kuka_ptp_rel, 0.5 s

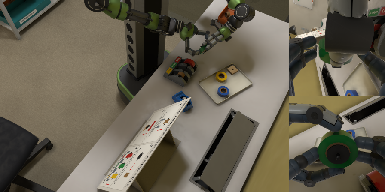R joints -59 -31 93 38 30 77, 362 -31 144, 96 5 -26, -1 -97 -23, 45, tips 0 -31 131, 12 31 132, -12 31 132. L joints -9 -11 94 38 -89 -75, 361 -25 145, 0 -97 -24, -27 23 -93, 61, tips 0 40 145, 12 -39 147, -12 -39 147. Torso joints 726. Base. Camera 888 -790 1127, -42 33 -85, 61 79 0

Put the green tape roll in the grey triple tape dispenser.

R: PTP_REL {A1 0.05, A2 -0.01, A3 0.00, A4 -0.09, A5 -0.02, A6 0.09}
R: GRIP(30.6)
L: GRIP(48.9)
L: SET_thumb({thumb_x 0.0, thumb_y -7.2, thumb_z 0.0})
L: SET_index({index_x 0.0, index_y 5.3, index_z 0.0})
L: SET_middle({middle_x 0.0, middle_y 5.0, middle_z 0.0})
